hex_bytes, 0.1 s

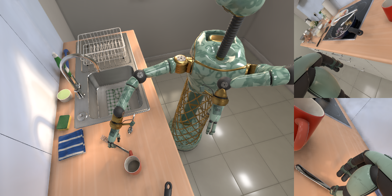R -207 818 249, 3 99 -11, -53 -8 -85, 20, tips 13 23 105, 17 55 106, 3 56 105. L 262 654 290, 0 100 0, 21 0 98, 81, tips 13 10 103, 18 -89 104, 3 -89 105. Camera 1771, -4 83 56, 100 4 0

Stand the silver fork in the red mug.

7FA8098317F87777CBC11800800800800800800800800800800800800800800800000800800800800800800800800800
